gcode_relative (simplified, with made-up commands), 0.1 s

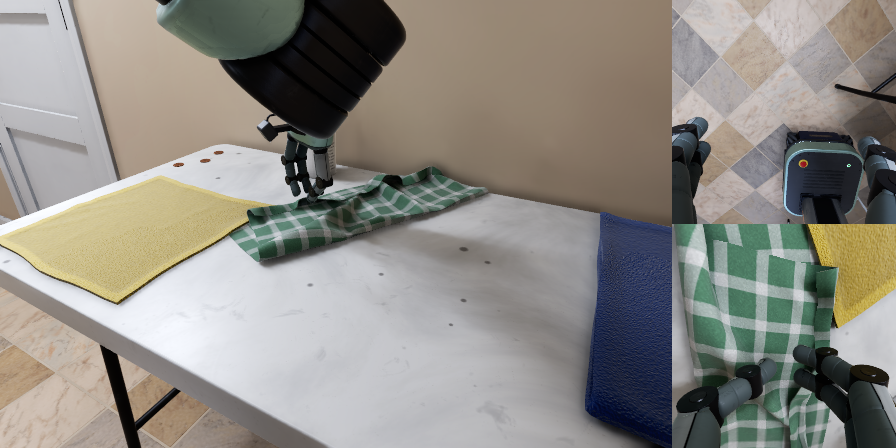R 464 -541 797, 14 6 -99, 92 35 15, 14, tips 0 -15 145, 12 16 146, -12 16 146. L 544 237 758, 0 0 -100, 0 -100 0, 126, tips 0 75 145, 12 -74 147, -12 -74 147. Camera -177 -426 1078, 86 -22 -47, -25 -97 -2

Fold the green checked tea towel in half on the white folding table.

T1 G91 G1 X-6.7 Y10.2 Z-3.3 A-0.5 B1.2 C-0.4 S10.7
T1 M100 (index) 0.0 -1.2 0.5
